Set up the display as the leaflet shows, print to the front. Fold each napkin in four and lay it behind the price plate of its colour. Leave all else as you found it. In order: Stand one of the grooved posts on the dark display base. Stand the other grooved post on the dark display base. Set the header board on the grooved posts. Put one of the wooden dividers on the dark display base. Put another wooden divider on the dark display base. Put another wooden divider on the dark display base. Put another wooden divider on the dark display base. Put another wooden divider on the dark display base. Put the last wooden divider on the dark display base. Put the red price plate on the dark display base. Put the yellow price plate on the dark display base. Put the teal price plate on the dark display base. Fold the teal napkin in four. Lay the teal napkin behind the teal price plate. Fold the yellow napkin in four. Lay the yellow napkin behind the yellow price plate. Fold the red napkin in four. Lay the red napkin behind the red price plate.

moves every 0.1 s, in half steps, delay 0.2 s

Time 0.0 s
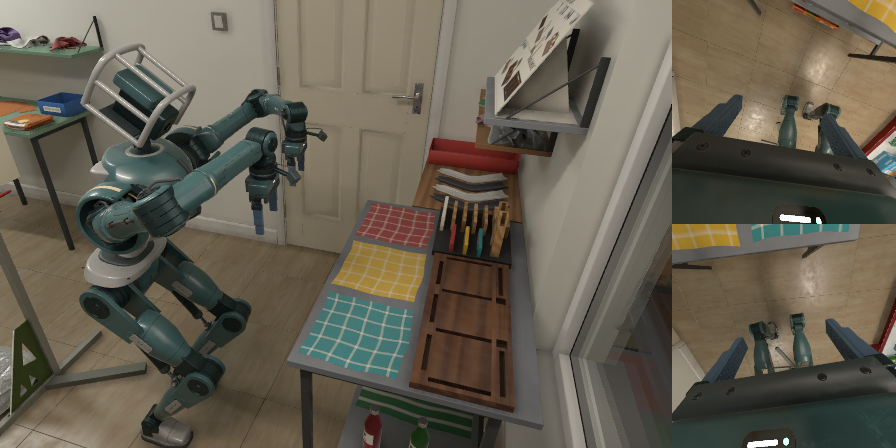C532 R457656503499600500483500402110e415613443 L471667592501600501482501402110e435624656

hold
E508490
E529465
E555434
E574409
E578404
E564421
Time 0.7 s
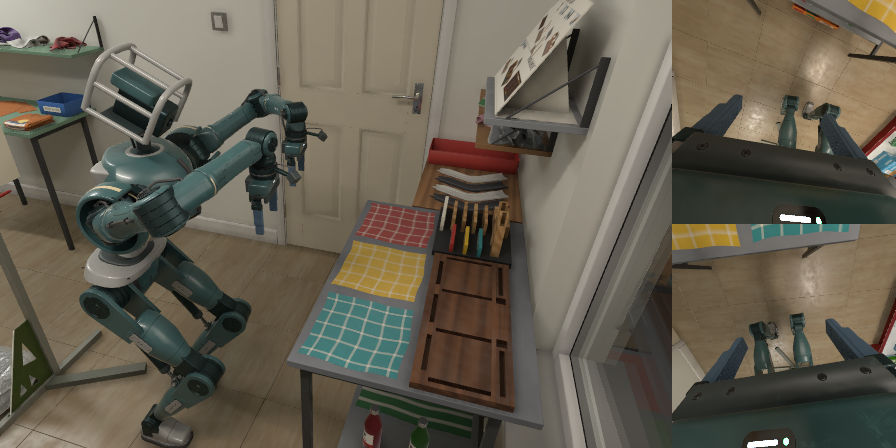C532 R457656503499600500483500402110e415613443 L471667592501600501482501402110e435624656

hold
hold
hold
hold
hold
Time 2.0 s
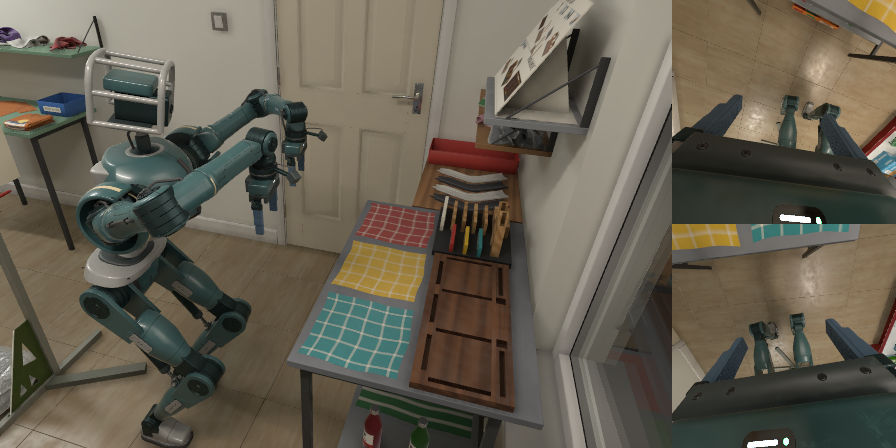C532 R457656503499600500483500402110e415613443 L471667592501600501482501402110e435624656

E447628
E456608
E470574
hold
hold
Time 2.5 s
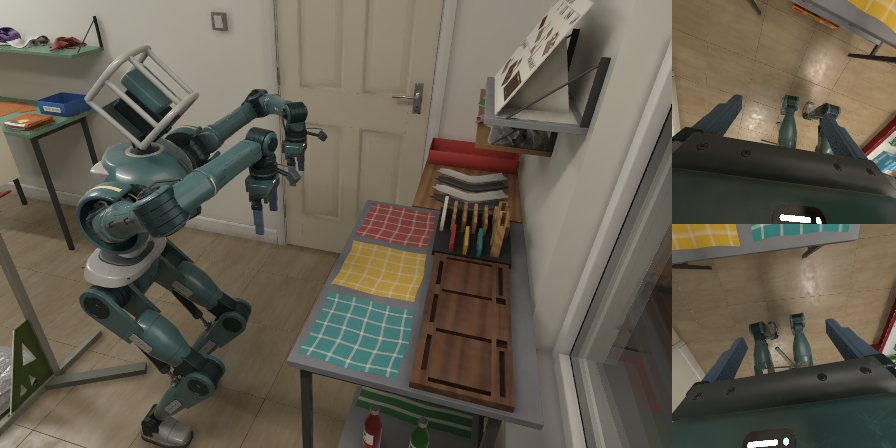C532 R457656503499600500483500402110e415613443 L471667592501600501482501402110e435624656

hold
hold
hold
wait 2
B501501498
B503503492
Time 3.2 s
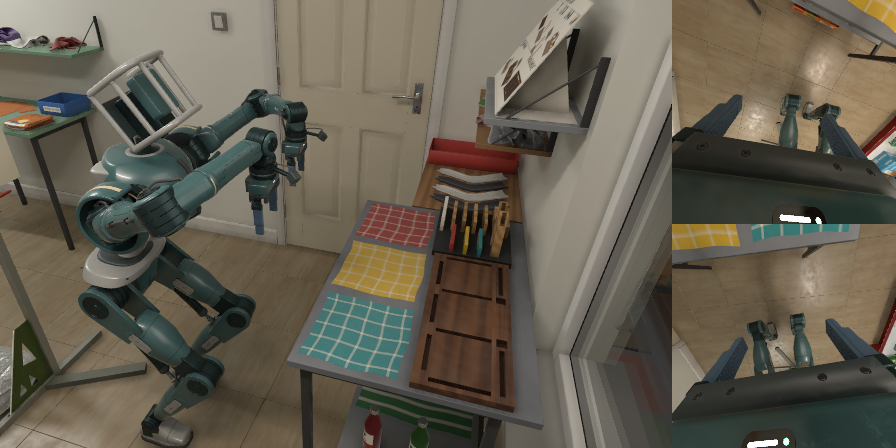C532 R457656503499600500483500402110e415613443 L471667592501600501482501402110e435624656

B506506483
B509509474
B512513466
B515516458
B518518451
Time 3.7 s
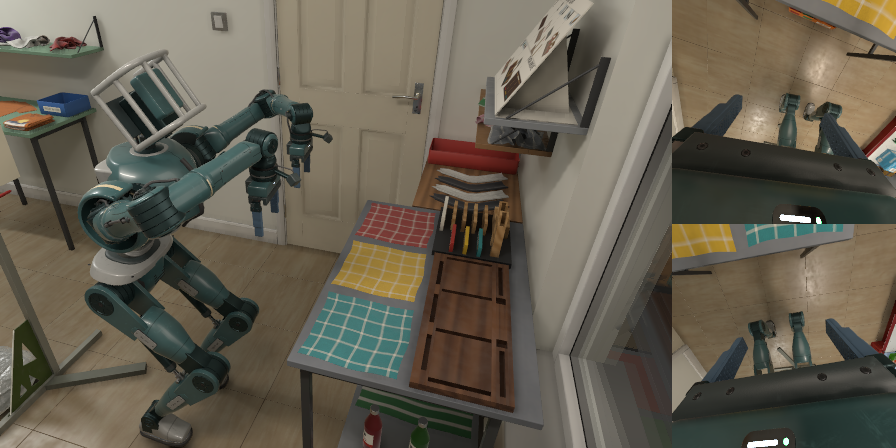C532 R457656500499600500477500403110e413613442 L477667588501600501477501403110e442624654

B520520444
B523522438
B525524431
B527525427
B528527422
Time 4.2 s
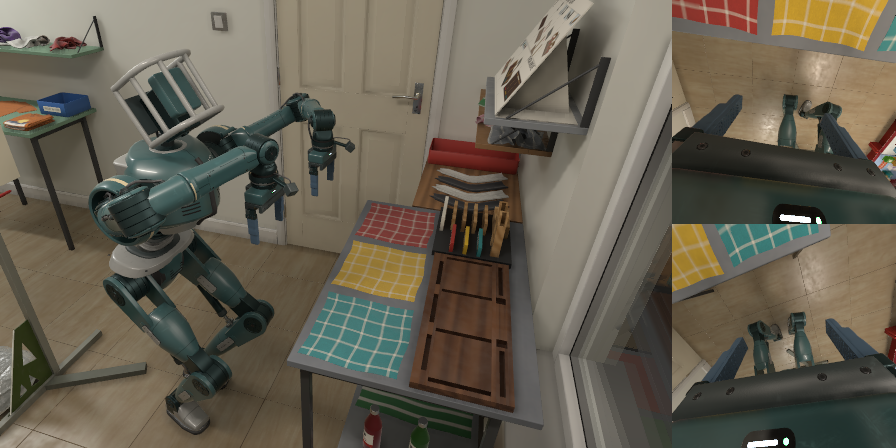C532 R458656490499600500458500409110e404613442 L495667572501600500458501409110e472624645

B530528420
B531528417
B531529416
B532530414
B532530414
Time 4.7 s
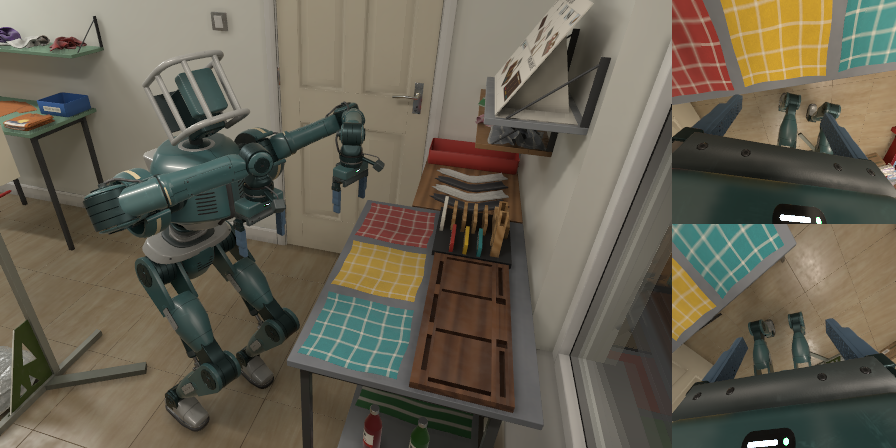C532 R456656475499600500434500425110e391613444 L515667543501600500434501425110e513624620

B532529415
B530528418
B529527421
B527526425
B526525429
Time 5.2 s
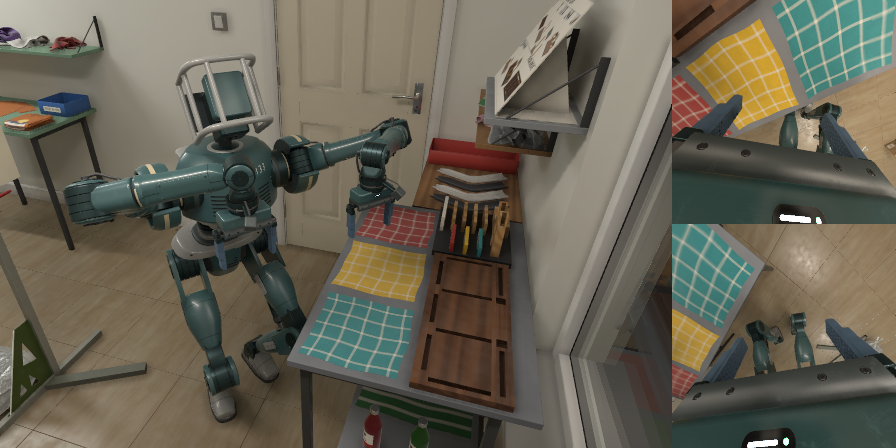C532 R449656461499600501414500449110e377613451 L526667507501600500414501449110e548624581

B524523434
B522521439
B519519447
B517517454
B514514461
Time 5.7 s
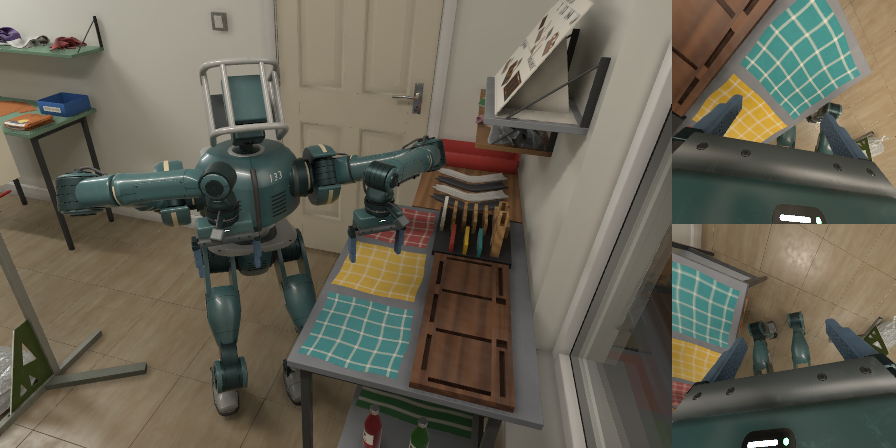C532 R441656451500600501404500471110e368613460 L526667478501600500404501471110e566624543

B511511469
B507508478
B504505487
hold
hold
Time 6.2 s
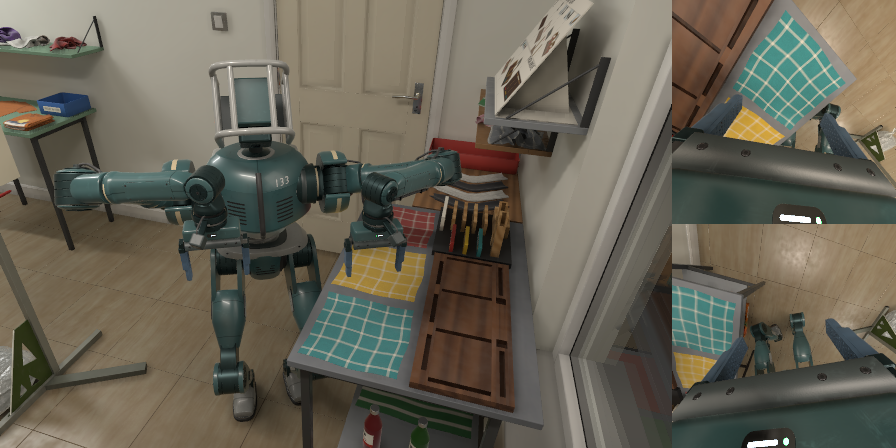C532 R436656447500600501402500483110e365613465 L524667464501600500401501483110e572624521

hold
E508497
E530490
E561480
E596469
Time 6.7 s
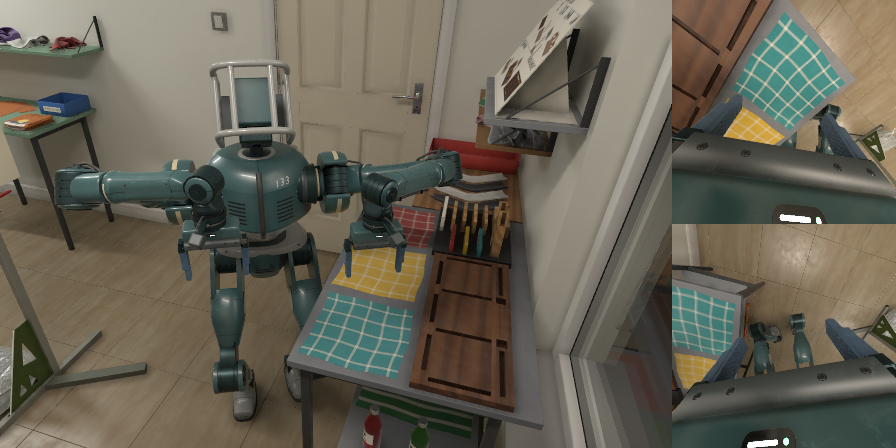C532 R436656447500600501401500483110e365613465 L524667463501600500401501483110e572624520

E624459
E644452
E652449
E647451
E631456
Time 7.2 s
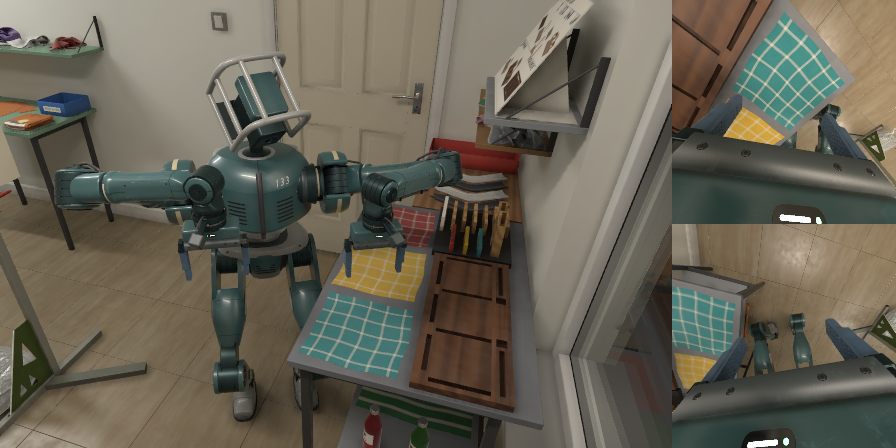C532 R436656447500600501401500483110e365613465 L524667463501600500401501483110e572624520

E605465
E570477
hold
hold
hold
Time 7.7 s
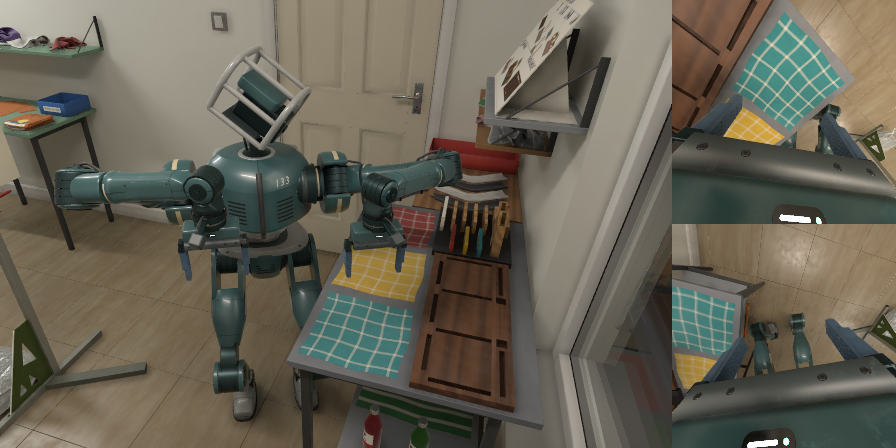C532 R436656447500600501401500483110e365613465 L524667463501600500401501483110e572624520

hold
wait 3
L505500503500496500500
L512502510500488500497
L526502517500478500500
L535502524500470500496
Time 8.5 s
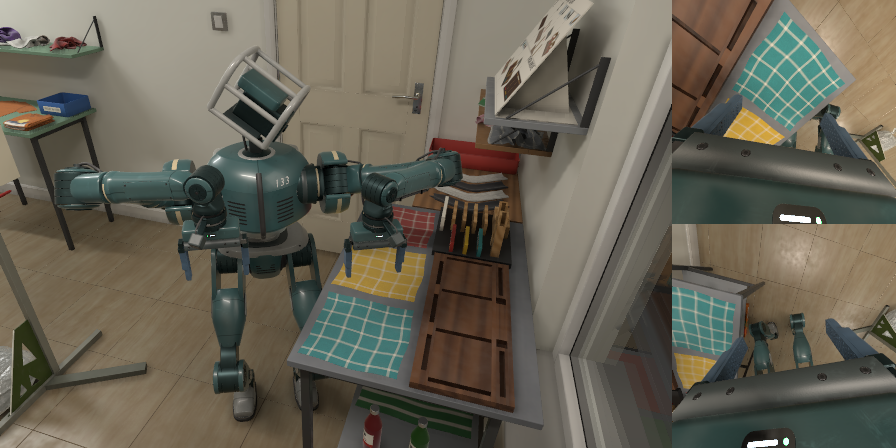C532 R436656447500600501401500483110e365613465 L524667464501600500402501482110e572624520

L540504527500466500500
L542504528500464500500
L543504530500462500500
L543504530502462500495
L542504528502462500500
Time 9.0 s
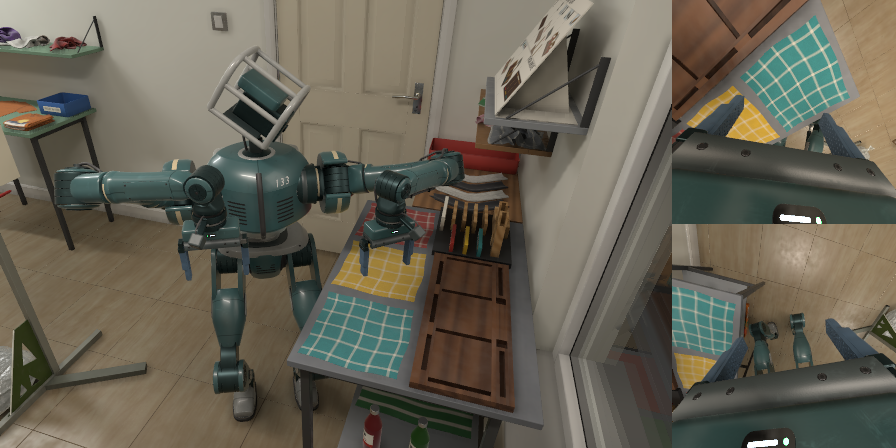C532 R436656447500600501401500483110e365613465 L533667470501600499410500457105e576628529

L542504528500464500500
L543504530500464500500
L543502530500464500496
L544504528500462500500
L544504528500462500500
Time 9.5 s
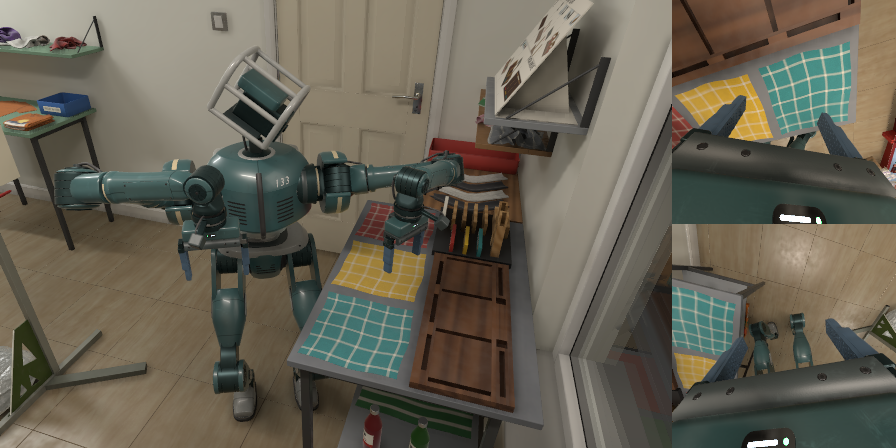C532 R436656447500600501401500483110e365613465 L544668478501600500429500429100e580634540

L542504528500462502500
L543502530502462500495
L542504528502464500500
L542504528500464500500
L542504528500464500500
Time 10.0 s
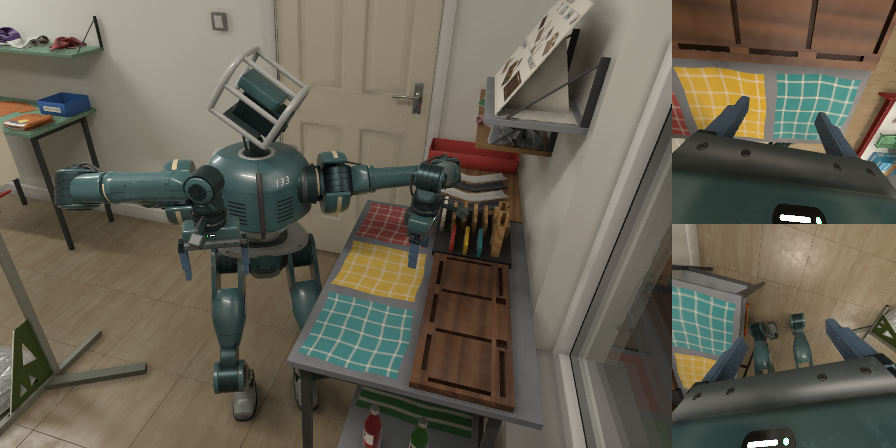C532 R436656447500600501401500483110e365613465 L556669485500600500458500409091e581641550

L542502528500464500496
L535504524500470500500
L528504519500476500500
L524502516500478500500
Re502500500 L528502517500476500500e496502521
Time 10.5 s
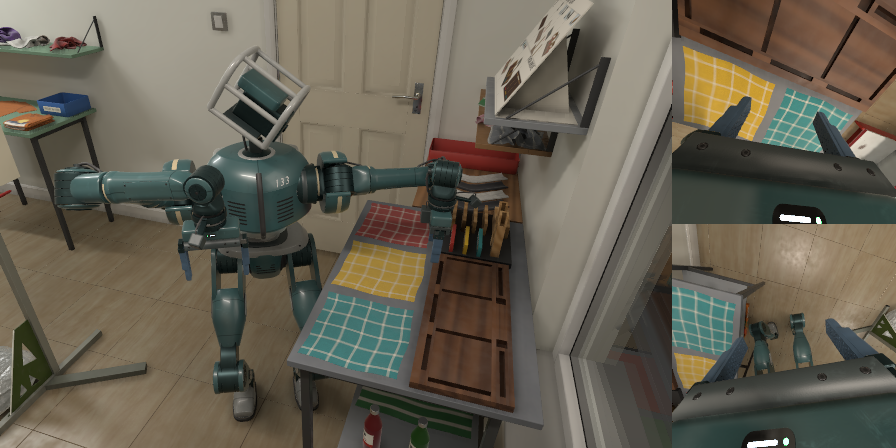C532 R436656447500600501401500483110e365613465 L566670492500600500488500401087e581647559

L537504523502470500500e493502528
Re500500500 L547506531502464500495e493500536
L552506535500462500500
L554510534500462500496
L556510534500462500500
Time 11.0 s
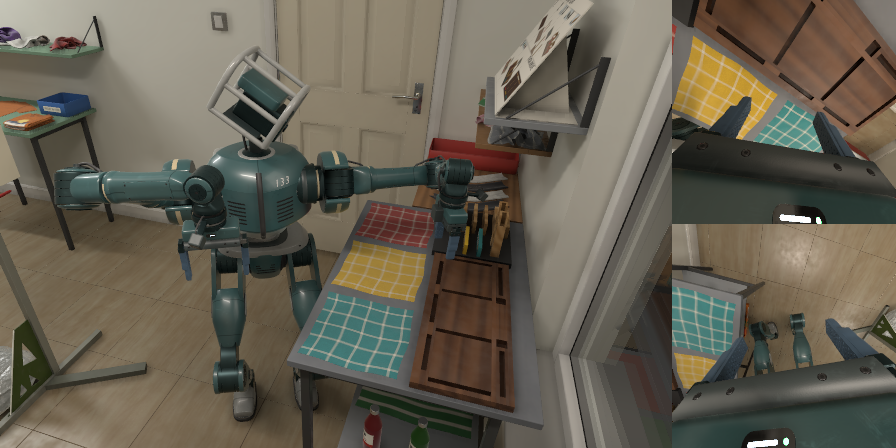C532 R436656447500600501401500483110e365613465 L575671498500600500514500401083e580649565

L558510533500464500497
L558510535500464500500e491494535
Re500500500 L558512535500462500497e489482535
L558512533500462500500e486478531
L558512533500462500497e487478527
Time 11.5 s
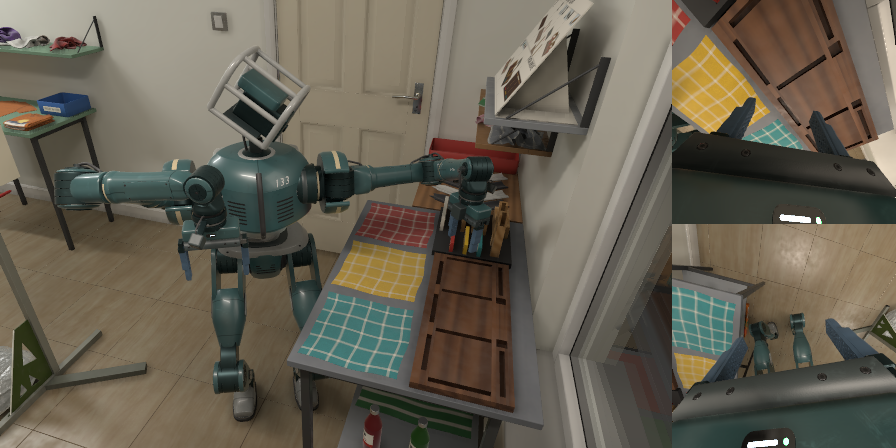C532 R436656447500600501401500483110e365613465 L590673508500600500546500411076e577650575

L558510535500464500500e488474523
L558510535500462500497e489470518
L558510533500462500500e491470514
L558510535500462500497
L558510535500464500500
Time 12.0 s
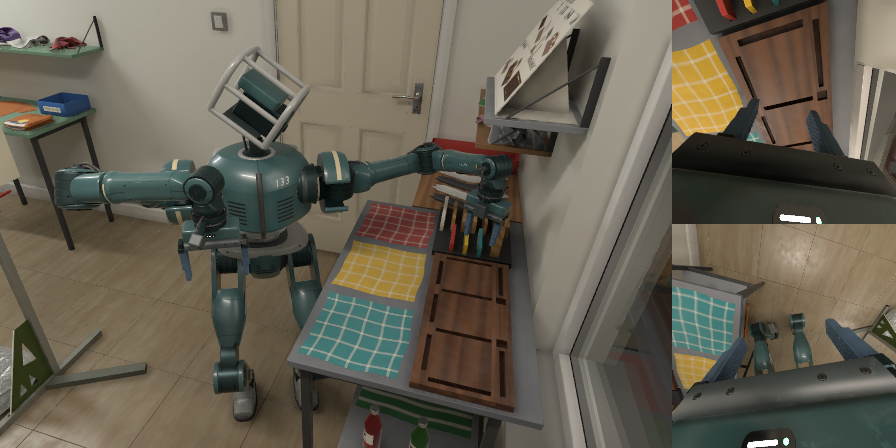C532 R436656447500600501401500483110e365613465 L605676517499600500573501432067e574643582

L558510533500464498497
L555510532502464498500
L547510529502470500500
L533508520500480500500
L518504511500488500500
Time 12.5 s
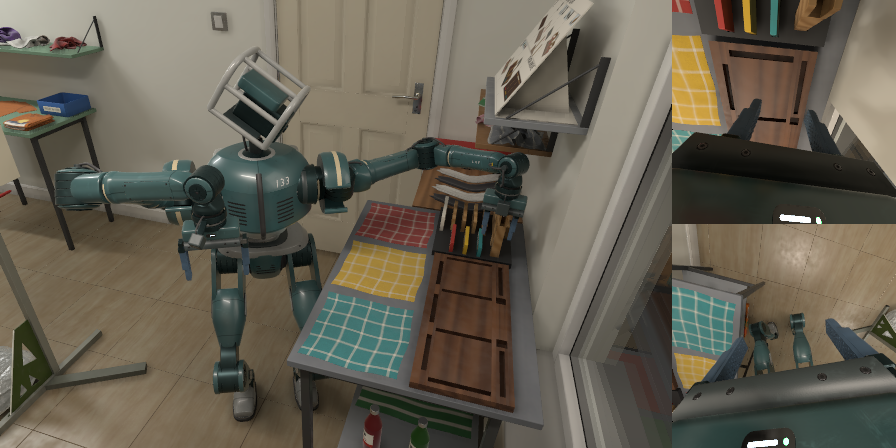C532 R436656447500600501401500483110e365613465 L620679526500600500592500460061e573640583

L509500504
hold
L500500500
hold
hold
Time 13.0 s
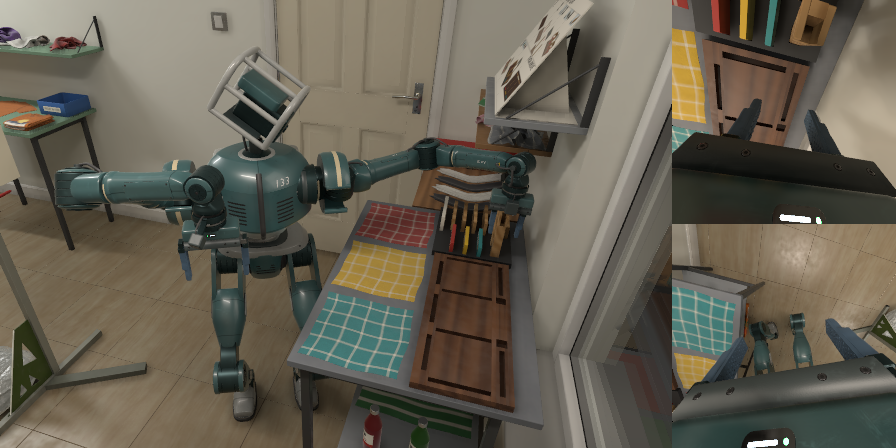C532 R436656447500600501401500483110e365613465 L625680529500600500595500470061e574640582

hold
L500500498
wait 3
L503504504
L506508511500500500496
L509514527
L514520538500498500496
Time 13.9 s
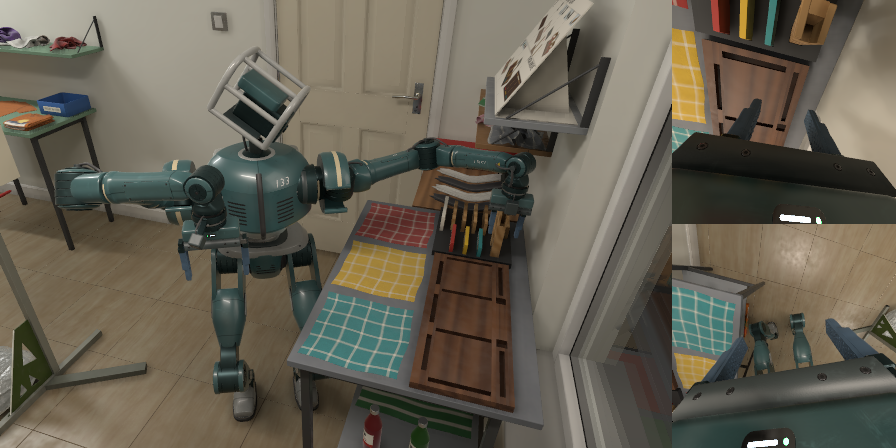C532 R436656447500600501401500483110e365613465 L625680529500600500595500470061e574640582

L517524545
L518526547498500498496e490504522
L518524549e487506525
L516522552500500500496
L516516550
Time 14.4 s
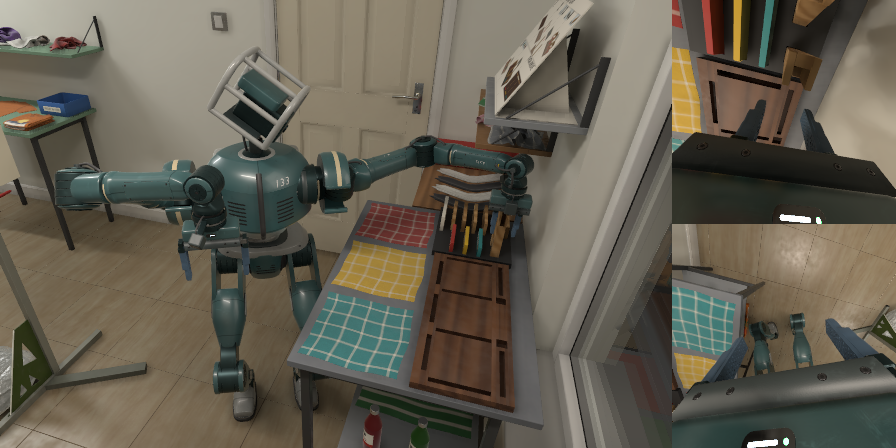C532 R436656447500600501401500483110e365613465 L629685539500600500596500470049e571640586

L515512544
L513508532
L508504521
L502502510
hold
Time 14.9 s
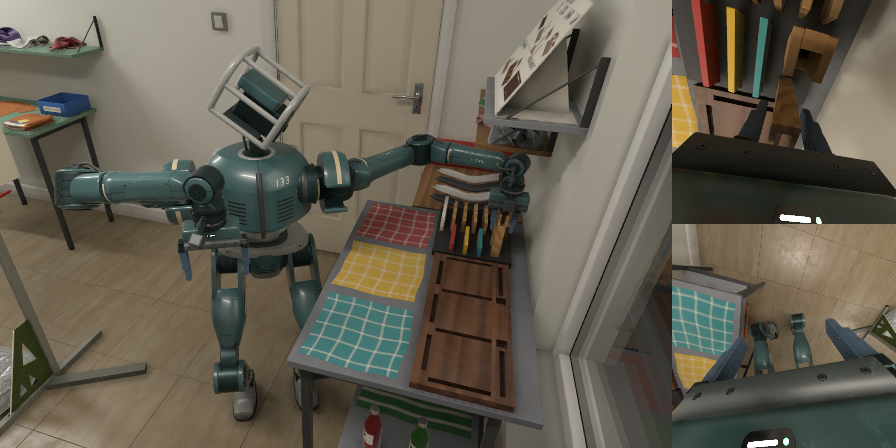C532 R436656447500600501401500483110e365613465 L633689551500600500596500470045e569640590

L500500500
hold
L500500500500500500460
L500500500500500500460
L500500500500500500460
L500500498500500500464
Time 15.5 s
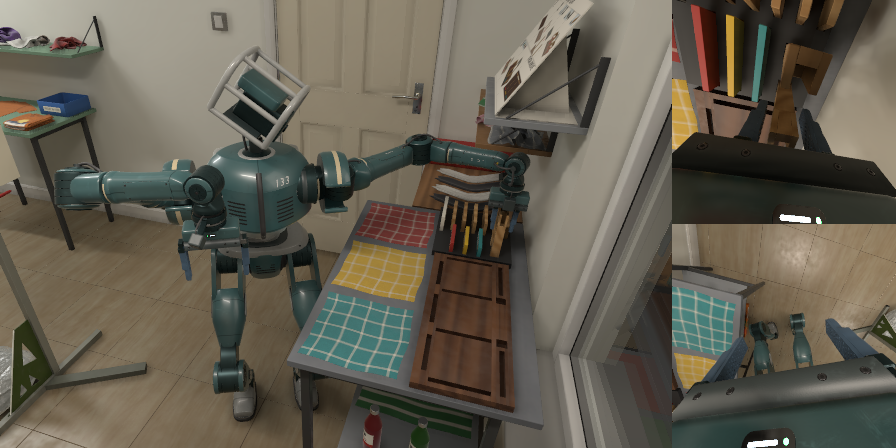C532 R436656447500600501401500483110e365613465 L633689552500600500595500470041e569640590

hold
L500500500
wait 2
L500494500
L500486500
L500476500
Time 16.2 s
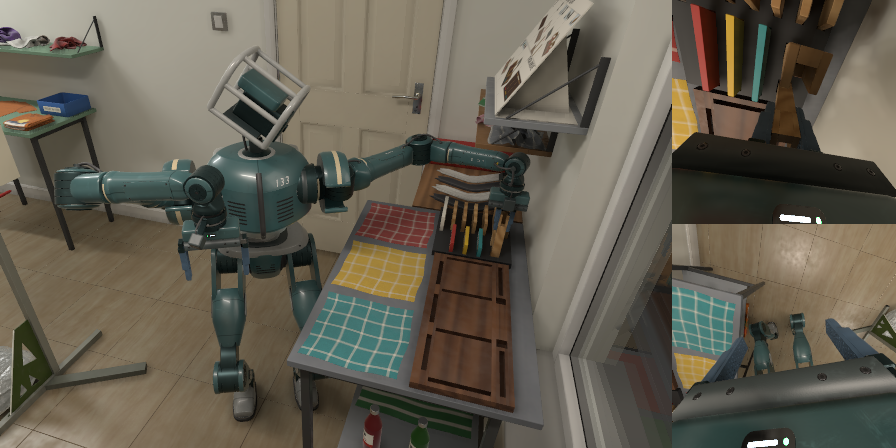C532 R436656447500600501401500483110e365613465 L633689552500600500595500470025e569640590

L500470500
L500472500
L500480500
L500490500
hold
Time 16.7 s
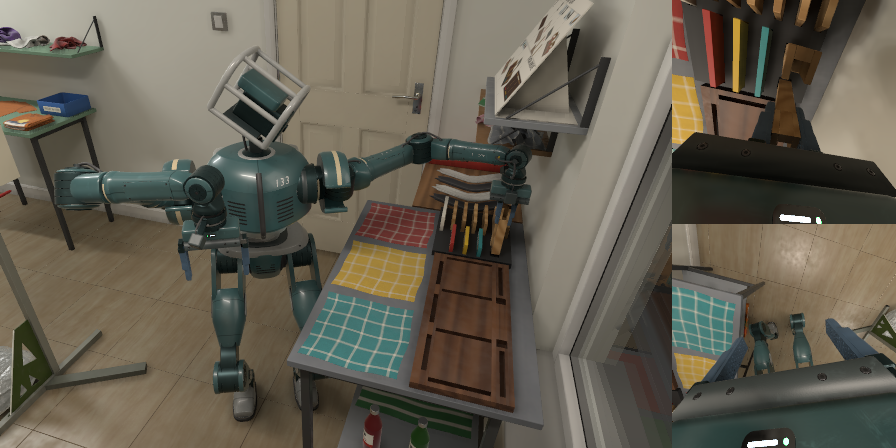C532 R436656447500600501401500483110e365613465 L633683552500600500596500470025e569638590

hold
L498498490
L496496478
L490492459e506506489
L487490445e514508479
L484492432e517508472
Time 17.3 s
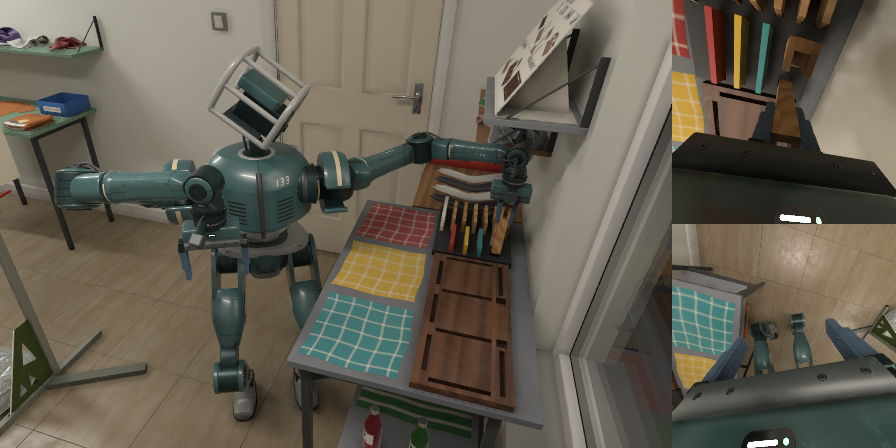C532 R436656447500600501401500483110e365613465 L633682550500600500596500471025e570638589

L484496428
L483498426
L483498426
L483500426
L483502426
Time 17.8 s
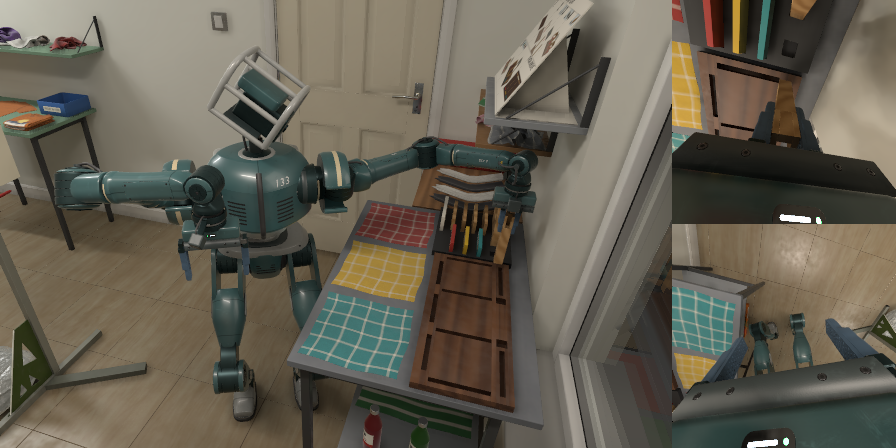C532 R436656447500600501401500483110e365613465 L629681533500600500596500471025e574640582

L483500426
L485500427
L485502425
L484504428
L482506432
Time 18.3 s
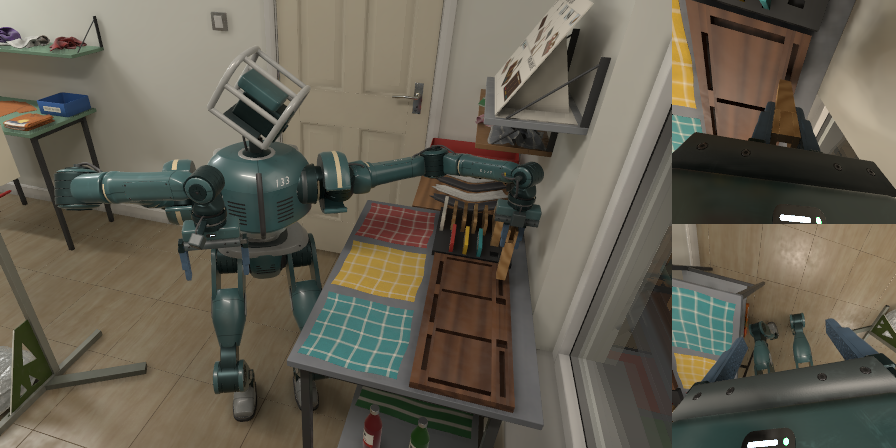C532 R436656447500600501401500483110e365613465 L625681513500600500596500471025e578643570

L484510438
L487510454
L490508471502502500500
L496504489
L499500496500500500500
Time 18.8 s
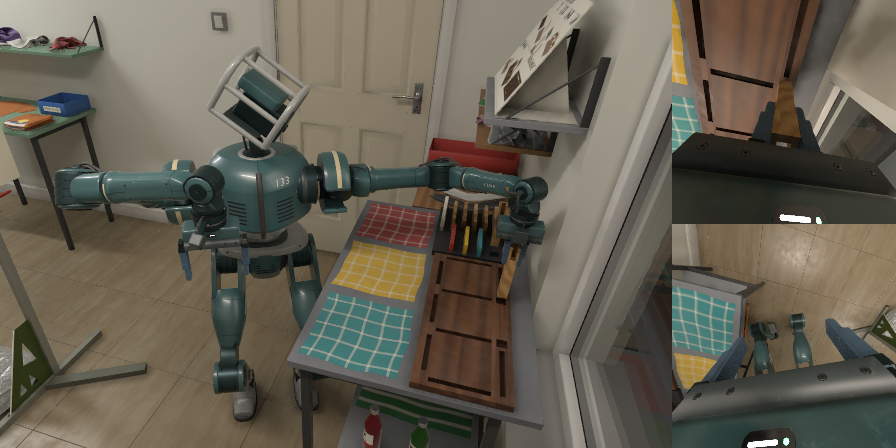C532 R436656447500600501401500483110e365613465 L621683496500600500596500471025e581647558

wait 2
L500500500
hold
L500506500
L502510500
L502512502
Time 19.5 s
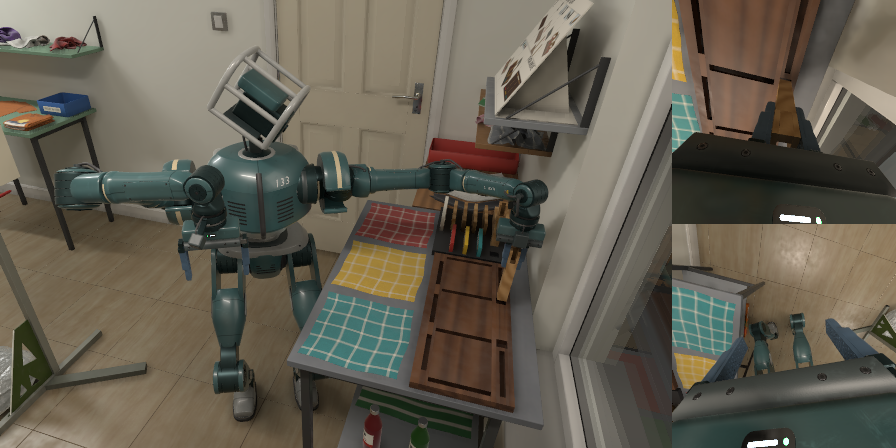C532 R436656447500600501401500483110e365613465 L620684495500600500595500470025e581647556

L500512500
L500512500
L500510500
L500510500
L500510500
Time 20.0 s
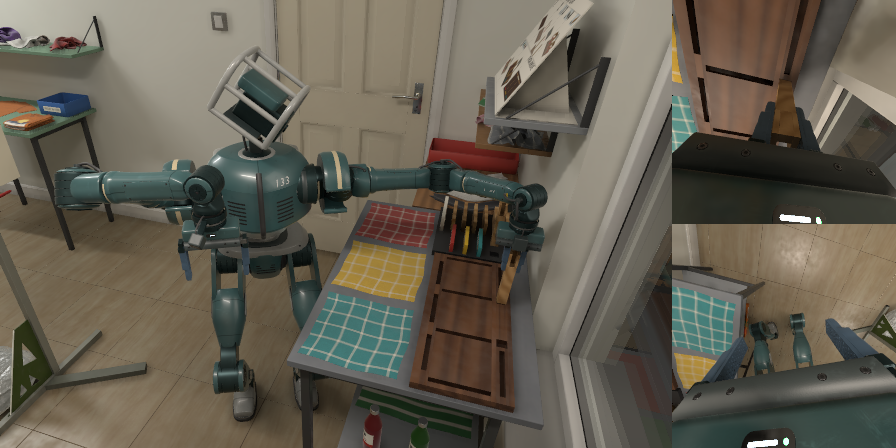C532 R436656447500600501401500483110e365613465 L620687495500600500595500470025e581647557

L500510500
L500508500
L500508500
L500508500
L500506500
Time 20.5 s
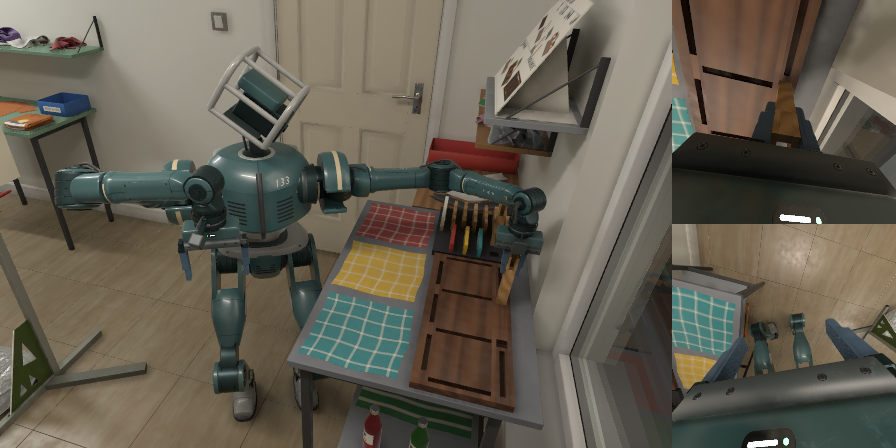C532 R436656447500600501401500483110e365613465 L620689495500600500595500470025e581647557

L500508500
L500510500
L500500500
L502500498
hold
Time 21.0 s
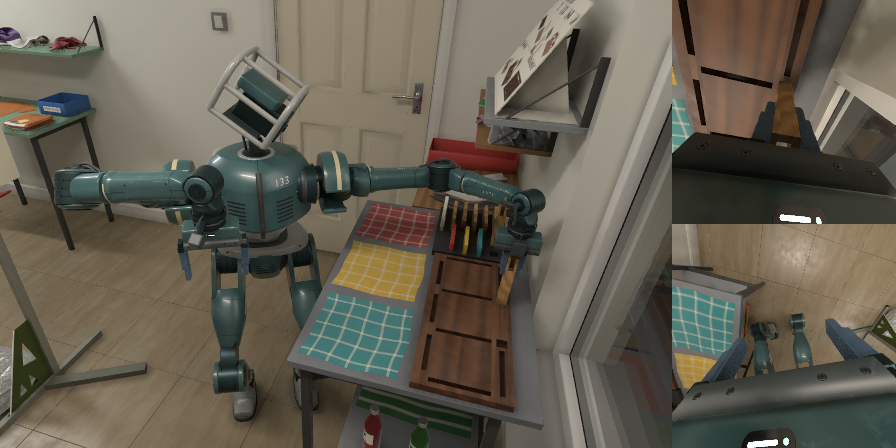C532 R436656447500600501401500483110e365613465 L620690495501600500595499470025e581647558

hold
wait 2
L500502498
L500506498
L500510498
L500514498
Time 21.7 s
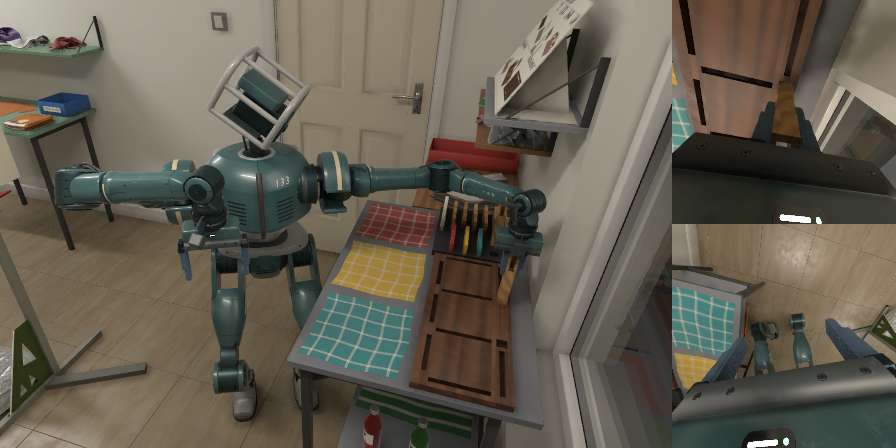C532 R436656447500600501401500483110e365613465 L620690494500600500595500470025e581647557

L502516498
hold
L502518498
hold
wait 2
L502504500
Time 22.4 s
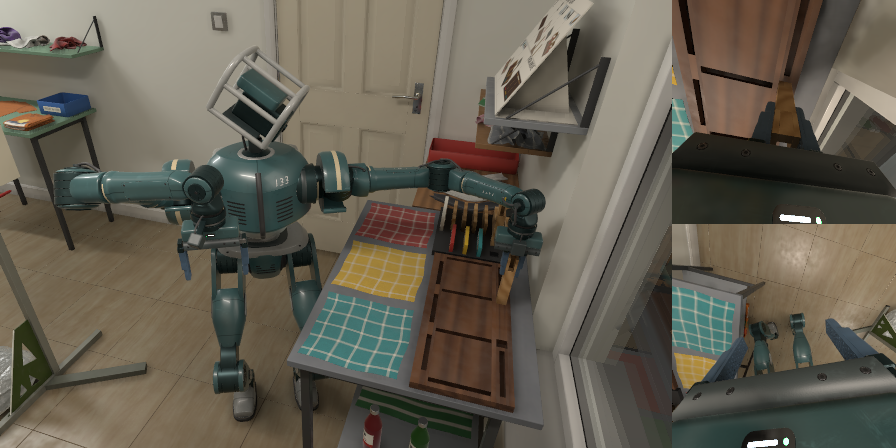C532 R435656447500600501401500483110e365613465 L620690495501600500596499470025e581647557

hold
L502504500500500500500
hold
L500500500500500500500
hold
hold
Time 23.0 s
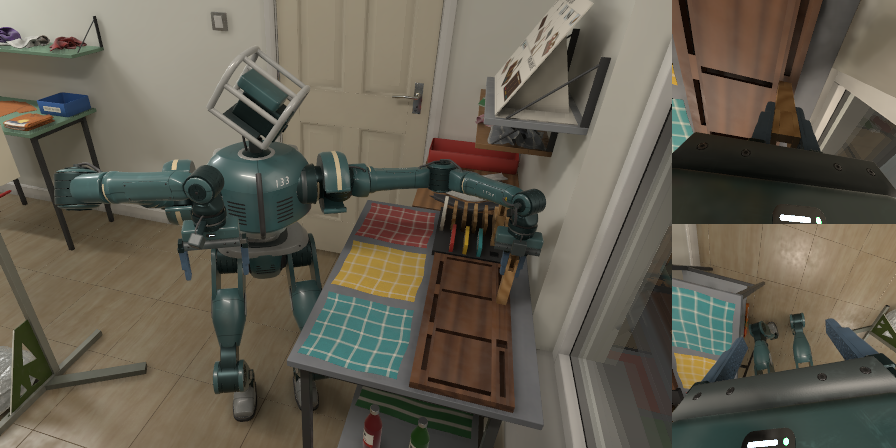C532 R436656447500600501401500483110e365613465 L620690495500600500595500470025e581647557

hold
hold
L500500500500500500520
hold
hold
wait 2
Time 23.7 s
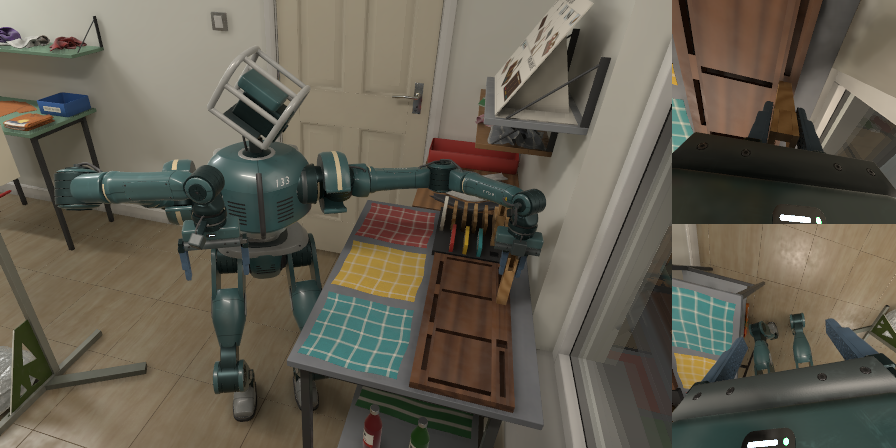C532 R436656447500600501401500483110e365613465 L620690495500600500595500470035e581647557

hold
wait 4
L500502502
hold
hold
hold
